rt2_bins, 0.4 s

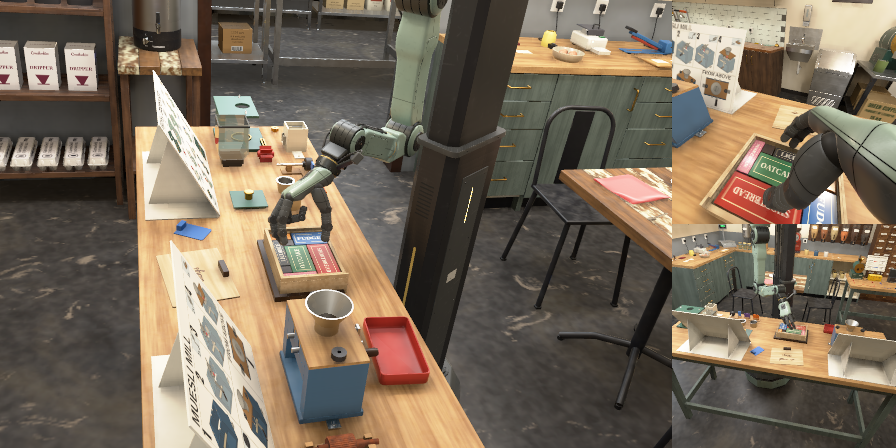R -15 459 98, -42 25 -87, 52 85 0, 82, tips 19 8 149, 30 108 150, 8 109 150, -13 48 79. Base. Camera -859 1421 883, 53 -68 -50, -74 -66 11

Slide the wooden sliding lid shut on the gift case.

0 160 172 132 111 102 138 143 128 138 128 128 117 128 128 117 128 128 128 128 128 128 128
